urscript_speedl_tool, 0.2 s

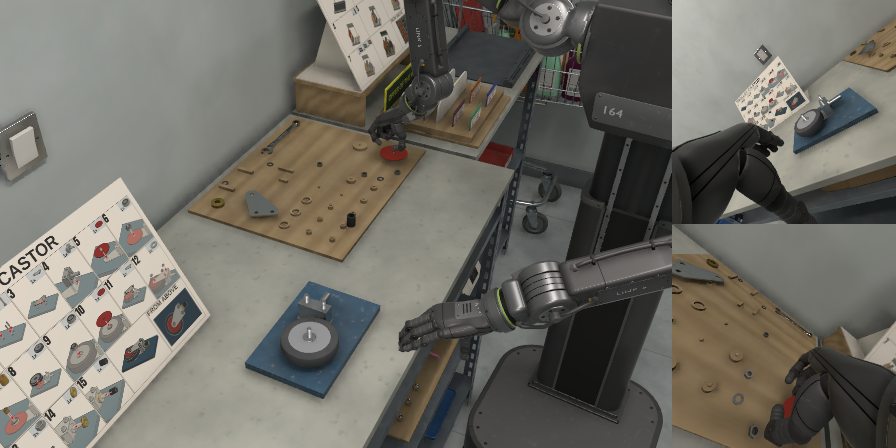R 117 863 1412, -1 100 -4, -80 2 60, 17, tips 14 18 91, 14 60 92, 5 36 62, -9 34 55, -18 33 50. L 152 821 761, -29 96 3, 95 29 -11, 81, tips 13 10 103, 18 -89 104, 3 -90 105, -11 -90 102, -24 -88 86. Base. Camera 938, 0 61 79, 100 0 0

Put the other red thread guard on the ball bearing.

speedl(in_tool([-0.167, 0.071, 0.028, -0.05, -0.04, 0.45]), a=5) # right
rq_move(200) # right
set_thumb([0.000, 0.000, 0.000]) # right
set_index([0.000, 0.000, 0.000]) # right
set_middle([0.000, 0.000, 0.000]) # right
set_ring([0.000, 0.000, 0.000]) # right
set_little([0.000, 0.000, 0.000]) # right
speedl(in_tool([0.002, 0.000, -0.001, 0.00, 0.00, 0.00]), a=5) # left
rq_move(0) # left
set_thumb([0.000, 0.000, 0.000]) # left
set_index([0.000, 0.000, 0.000]) # left
set_middle([0.000, 0.000, 0.000]) # left
set_ring([0.000, 0.000, 0.000]) # left
set_little([0.000, 0.000, 0.000]) # left
set_base([0.000, 0.000, 0.00])
